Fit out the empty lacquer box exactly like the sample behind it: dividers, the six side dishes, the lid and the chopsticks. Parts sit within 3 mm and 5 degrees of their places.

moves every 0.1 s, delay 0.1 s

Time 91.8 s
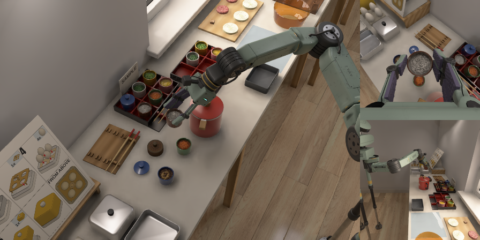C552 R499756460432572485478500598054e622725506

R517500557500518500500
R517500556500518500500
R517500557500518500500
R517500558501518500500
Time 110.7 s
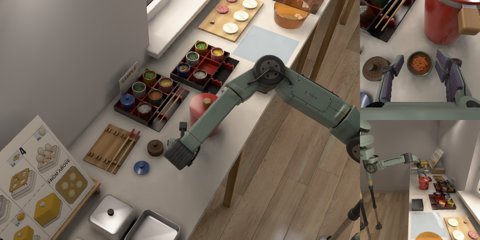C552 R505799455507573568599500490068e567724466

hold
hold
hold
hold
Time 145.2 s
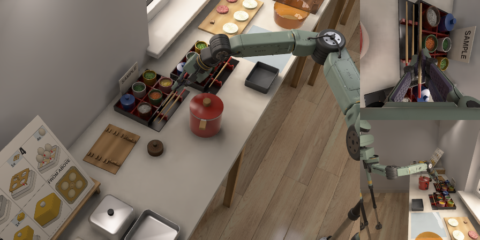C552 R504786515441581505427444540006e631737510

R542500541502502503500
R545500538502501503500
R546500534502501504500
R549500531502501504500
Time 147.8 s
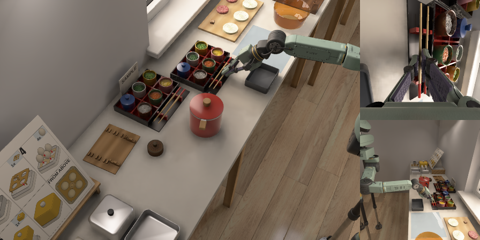C552 R551803546434575512434436538007e675755504

hold
R502497499499500500500
R506493497498500500500
R507487496496499499540
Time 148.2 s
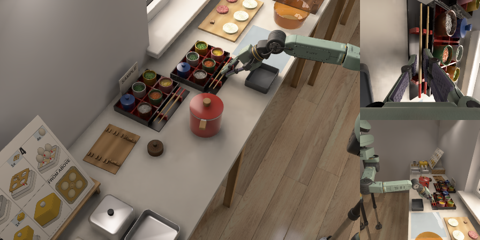C552 R552802546434575511434436539013e675754504

R506482496494498497540
R505479496492498496540
R508480494491498496540
R512478492489497496540
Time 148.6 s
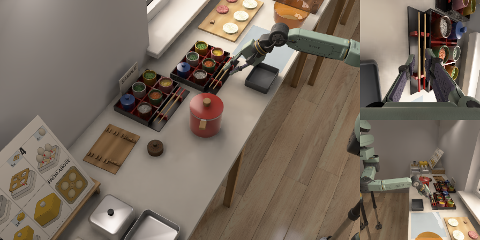C552 R554795544437578503430442543029e675750504

R516473490487497495537
R517471489486496495500
R516473489487497495500
R513477491490497496500
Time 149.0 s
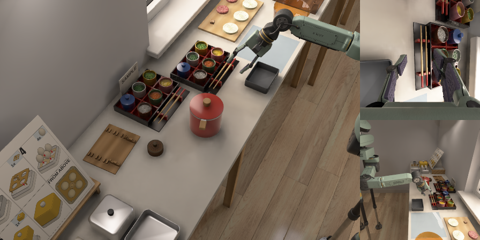C552 R561784540443581486425455548064e674745505

R510482493494498497500
R507489496497499498500
hold
hold
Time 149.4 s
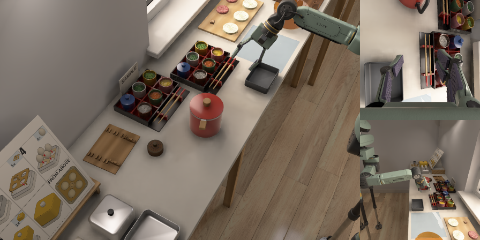C552 R564778537446582479422462550070e674742505

hold
hold
hold
hold
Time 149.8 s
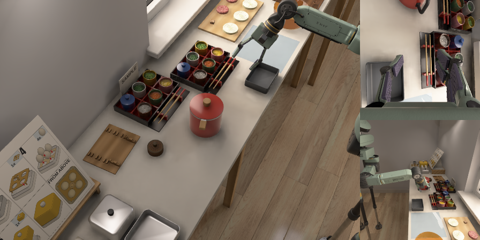C552 R564778538446582479422462550070e674742505

hold
hold
hold
hold
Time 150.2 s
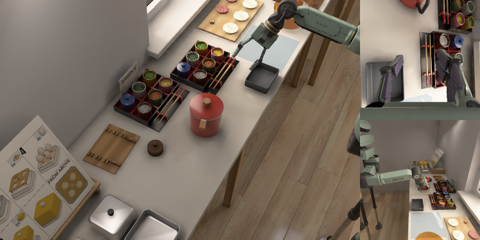C552 R564778538446582479422462550070e674742505

done
